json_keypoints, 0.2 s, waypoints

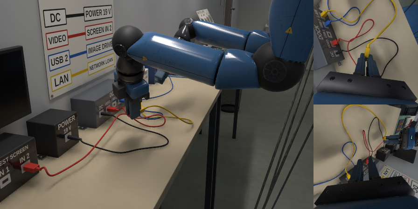R 485 -124 126, 26 72 -65, -18 69 70, 19. L 490 95 82, 14 -41 -90, -77 52 -36, 11. Base. Camera 164 863 389, 30 -90 -33, -95 -32 0
{"right": {"points": [453.9, -210.2, 203.3, 488.1, -137.2, 112.3, 481.1, -110.4, 139.5]}, "left": {"points": [473.0, 143.9, 190.6, 478.4, 103.3, 76.8, 502.1, 87.2, 87.8]}, "base": [0.0, 0.0, 0.000]}

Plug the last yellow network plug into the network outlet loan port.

{"right": {"points": [453.4, -211.2, 202.3, 487.3, -137.5, 111.9, 480.4, -110.9, 139.2]}, "left": {"points": [480.5, 103.3, 190.0, 494.5, 49.1, 83.5, 506.9, 36.8, 93.2]}, "base": [0.1, 0.0, 0.000]}
